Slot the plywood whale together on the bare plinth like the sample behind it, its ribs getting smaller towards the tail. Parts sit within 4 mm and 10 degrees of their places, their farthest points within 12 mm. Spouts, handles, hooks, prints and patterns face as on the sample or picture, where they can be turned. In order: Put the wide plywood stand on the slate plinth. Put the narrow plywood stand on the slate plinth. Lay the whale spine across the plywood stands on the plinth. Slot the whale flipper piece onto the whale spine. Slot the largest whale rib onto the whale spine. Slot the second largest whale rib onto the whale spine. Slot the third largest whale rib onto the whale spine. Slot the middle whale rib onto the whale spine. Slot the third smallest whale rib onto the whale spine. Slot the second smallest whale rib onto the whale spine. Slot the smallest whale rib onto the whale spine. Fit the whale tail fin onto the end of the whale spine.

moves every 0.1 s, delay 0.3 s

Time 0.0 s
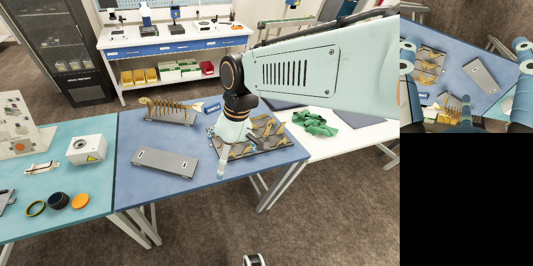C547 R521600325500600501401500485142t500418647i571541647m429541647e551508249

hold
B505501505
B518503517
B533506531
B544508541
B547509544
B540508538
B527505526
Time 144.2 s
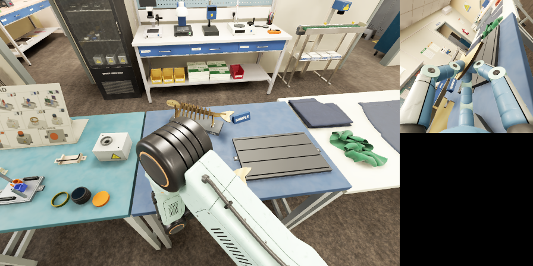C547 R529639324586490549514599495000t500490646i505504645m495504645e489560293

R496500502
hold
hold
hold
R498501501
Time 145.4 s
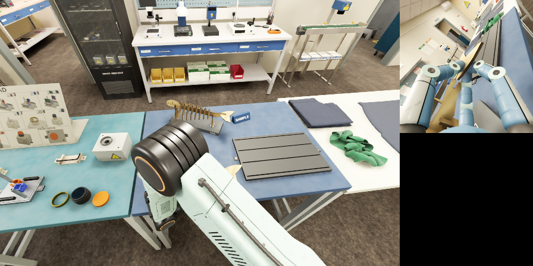C547 R523639326586493550512599493000t500490646i505504645m495504645e488560292

R496501502
hold
R498500501
hold
Rt500518490i478486483m522487483
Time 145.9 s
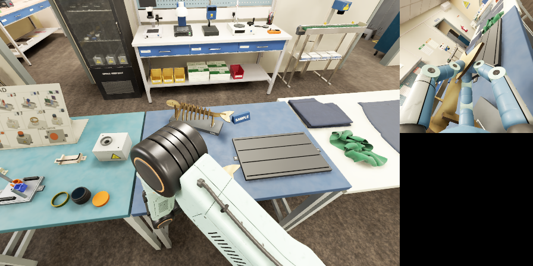C547 R521640327586493550512599493000t500490646i505504645m495504645e487560292

R499501500t500506497i492495495m508495495
R500501500t500499500i501500500m499500500
Rt500497500i502502500m497502500
R500500499t500496499i504502499m496502499
R499500494t500483499i516508500m485508500
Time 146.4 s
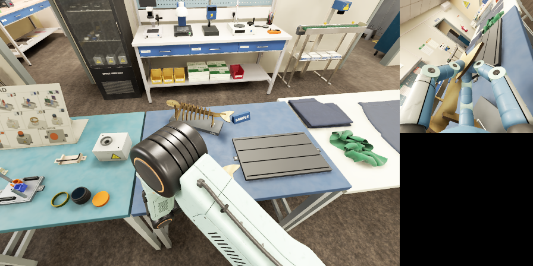C547 R521640327586493550512599493001t500489646i505504646m494504646e487560292

R498499486499501501500t500484500i516508501m484509501
R497499477497508505500t500491501i513507501m488507501
R496499471495516511500
R496498472493524516500i503501500m498501500
R498497475492530519500
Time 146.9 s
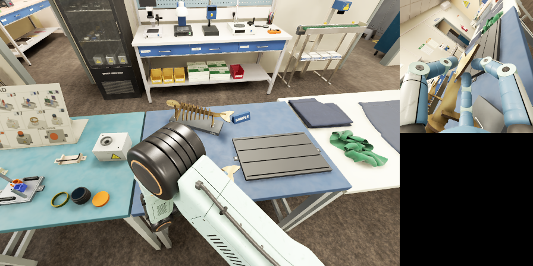C547 R521640323587495549511599492034t500472646i520512646m479512646e486558289

R500497478494533521500
R501497479497533521500
R503497479501534520500
R505497479503535518500
R509497480505535516500
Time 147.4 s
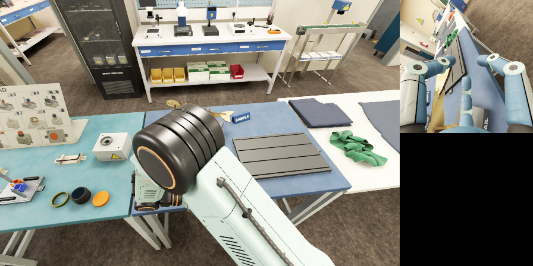C547 R520639307596529501472595484039t500472647i524514646m476514647e498544289

R513497482507536515500
R518497486508537512500
R522496491508537509500
R525496497509538506500
R526497502508538503500
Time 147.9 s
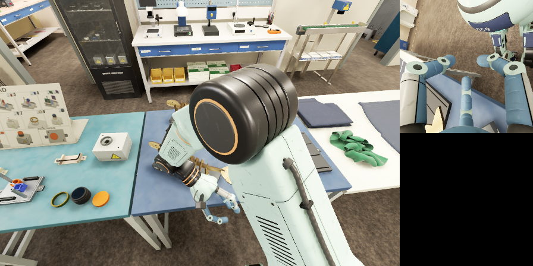C547 R525639295565558451444580521039t500472647i524514646m476514647e520530290

R525497506506537500500
R525497509504537498500
R525498511501537497500
R524499512499538497500
R523499513496537497500
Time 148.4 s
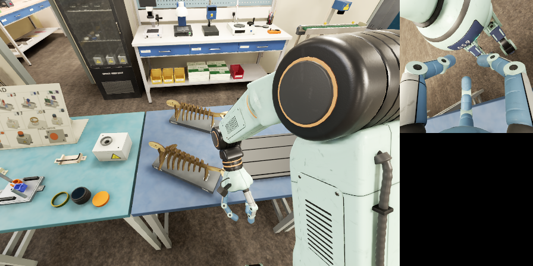C547 R537638294515570431471570565039t500472647i524514646m476514647e543523289

R522498514494537498500
R521499515492537500500
R520500516491536503500
R517500518490535506500
R513500520490536508500
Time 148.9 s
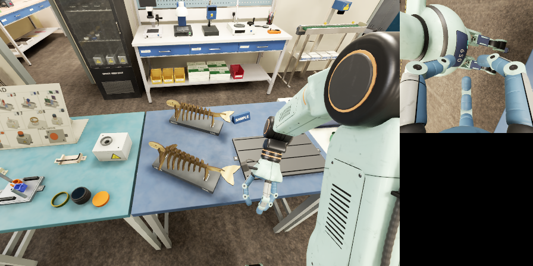C547 R548636302467566433524575562039t500472647i524514646m476514647e561526294

R507501521490536510500
R500502520491535512500
R492503518494534513500
R486504515496535515500
R482504512498535517500
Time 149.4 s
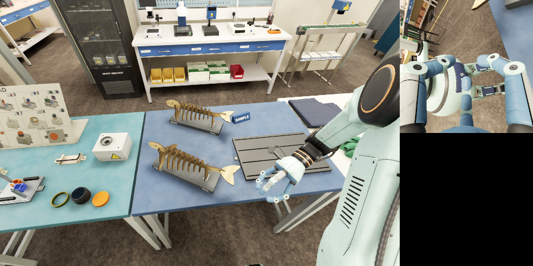C547 R554636313420547461541588522039t500472647i524514646m476514647e579535299

R479504511500533517500
R474504511502528514500
R470505511502522511500
R474504509501513506500
R482502506
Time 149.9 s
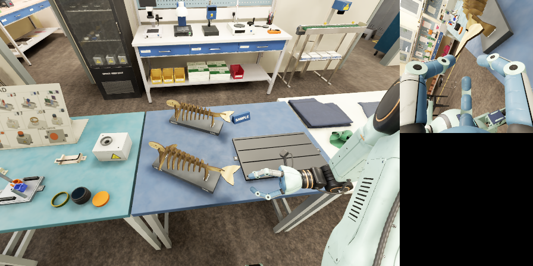C547 R544637323403518518517598496039t500472647i524514646m476514647e589543302

R491501502
hold
hold
hold
R499500500
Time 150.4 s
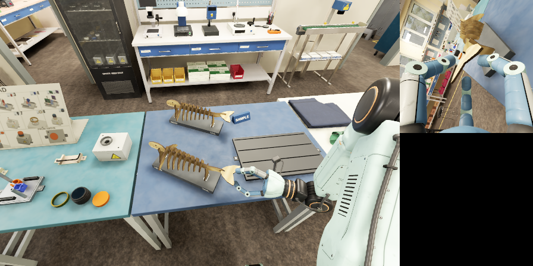C547 R535638327406510533509600495039t500472647i524514646m476514647e586546306

hold
R499500500
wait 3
R498500500500499500500t500505500i496498500m504497500
R496501501501498499500
R493501502t500505500i496498500m504497500
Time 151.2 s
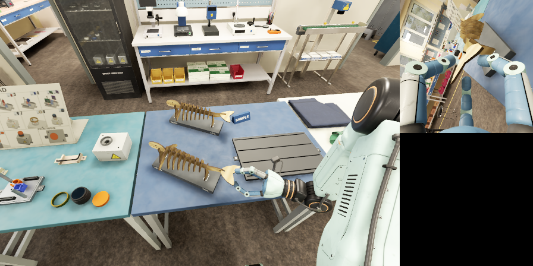C547 R534638327406510533509600496039t500472647i524514646m476514647e586546306

R491501503500499499500t500505500i496498500m504498500
R492501503t500505500i496498500m504498500
R495501502t500505500i496498500m505498500
Rt500505500i496497500m505498500
R500500500t500505500i496497500m504497500
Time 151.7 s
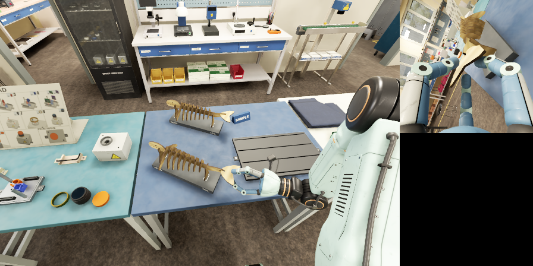C547 R531639328405511531510599496025t500480647i518511646m482510647e583546307

Rt500505500i496497500m504497500
Rt500505500i496498500m505497500
Rt500505500i496498500m505497500
Rt500500499i495498500m505497500
Ri495497500m501499499
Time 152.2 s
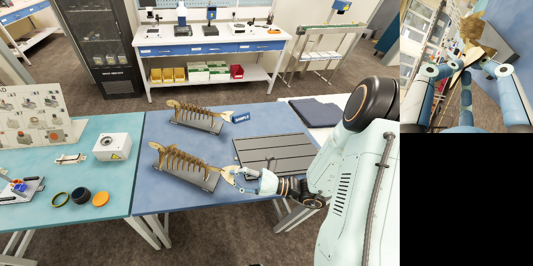C547 R530639328406511531510599496012t500487647i513507647m488507647e582546308

Rt500500499i495497499m500500499
Ri495496499
Ri498498498m503498499
Rt500505497i495496496m507495496
Rt500508496i492494494m510493494
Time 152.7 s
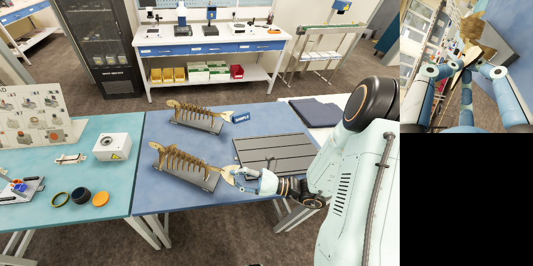C547 R530639328406511531510599496005t500487647i507505647m491506647e582546308

Rt500508496m508494495
Rm508495495
Ri493495496
R501500500
hold
hold
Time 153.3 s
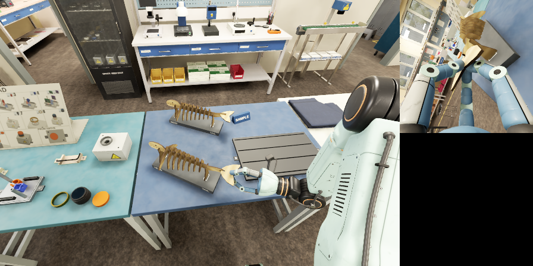C547 R530639328406511531510599496002t500488646i506504646m494504645e582546308

R500500500t500510495i489493493m511493493
R498501500t500519489i478487483m522486483
R497501501499501501500t500528480i468481468m532481469
R496502501t500529479m527482472
R495502501t500528480i470481469m528482471
R495502502499500500500
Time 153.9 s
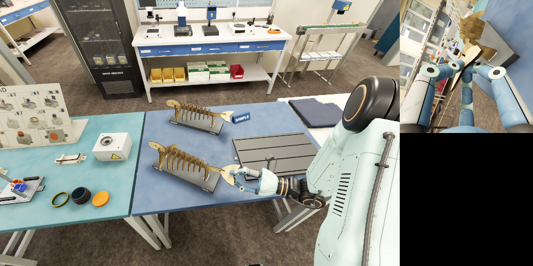C547 R530639328406511531510599496000t500489646i503503645m498503643e582546308

Rt500527481
hold
hold
R497502501
R496503502
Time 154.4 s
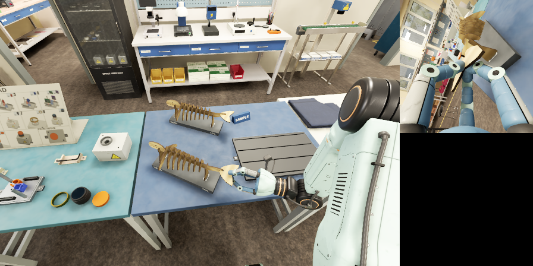C547 R529640329406510532509599495000t500490645i503503645m498503643e581547309

R495502503
R495501502
R496501501
hold
R498500501
hold
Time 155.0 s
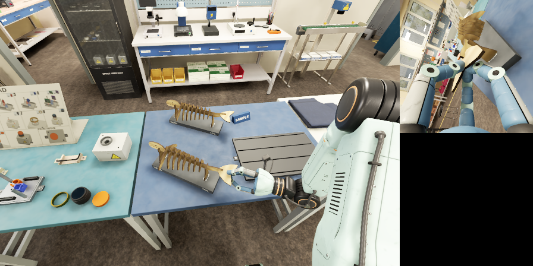C547 R527641329406510532509599495000t500490645i503503645m498503643e580548310

R498500501500500499500
R498500501499500498500
R497499501498500496500
R497499501498500495500
R498499501499500496500
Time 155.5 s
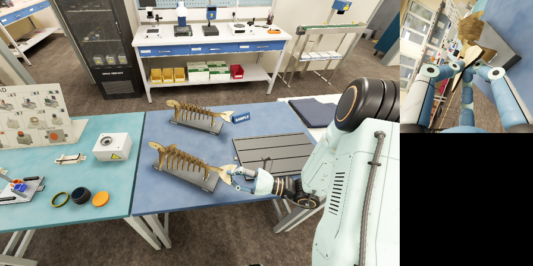C547 R527640329406512532510599494000t500490645i503503645m498503643e580547309

R498500501499500498500
R498500501499500499500
hold
hold
R497502501501500502500
